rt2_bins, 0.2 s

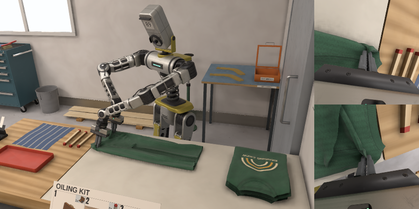R 406 -127 824, 12 -17 -98, 48 -85 21, 4. L 577 -32 825, 33 -4 -94, 48 -85 20, 3. Base. Camera 1163 1372 1729, -55 -73 -40, -79 62 -4

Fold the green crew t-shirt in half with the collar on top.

0 128 128 127 128 128 128 255 128 128 127 128 128 128 245 128 128 128
